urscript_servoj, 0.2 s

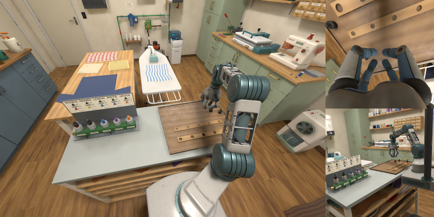R joints 64 -43 27 87 -1 66 -46, 534 -298 115, 0 1 -100, 90 43 0, 27, tips 0 -23 158, 23 0 157, 0 23 158, -23 0 157. Torso joints 591. Base. Head -13 46. Camera 19 145 705, 68 -16 -72, -23 -97 0
servoj([1.1151, -0.7524, 0.4721, 1.5160, -0.0146, 1.1549, -0.7967])
rq_move(212)
set_thumb([0.000, -0.023, 0.158])
set_index([0.023, 0.000, 0.157])
set_middle([0.000, 0.023, 0.158])
set_ring([-0.023, 0.000, 0.157])
set_torso([0.591])
set_base([0.000, 0.000, 0.0000])
set_head([-0.2283, 0.7991])

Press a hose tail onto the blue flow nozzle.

servoj([1.1383, -0.6633, 0.5623, 1.3949, -0.0227, 1.1795, -0.9709])
set_index([0.023, 0.000, 0.158])
set_ring([-0.023, 0.000, 0.158])
set_base([0.000, 0.000, 0.0002])
